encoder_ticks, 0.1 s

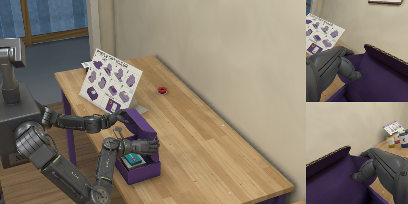R joints 33 30 -58 110 -33 -73 144, 595 -104 967, 84 42 -34, 50 -84 21, 33, tips 13 18 105, 18 64 106, 3 62 106, -10 62 102, -23 63 92. L joints 29 28 -53 111 -35 -72 141, 592 106 967, 85 -41 -33, -48 -85 -20, 32, tips 13 -18 104, 18 -64 106, 3 -62 106, -10 -62 102, -23 -62 92. Torso joints 725. Base. Camera -128 -1585 2118, 38 78 -50, 90 -44 0
2426,2395,1392,3301,1669,1220,3690,33,13,18,105,18,64,106,3,62,106,-10,62,102,-23,63,92,2384,2370,1441,3306,1645,1226,3656,32,13,-18,104,18,-64,106,3,-62,106,-10,-62,102,-23,-62,92,725,0,0,2048

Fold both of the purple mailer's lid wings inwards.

2414,2376,1399,3300,1656,1222,3675,20,13,18,105,18,60,105,3,60,105,-10,62,102,-23,63,92,2371,2351,1450,3308,1634,1229,3637,20,13,-18,105,18,-60,105,3,-60,105,-10,-61,102,-23,-62,92,725,0,0,2048
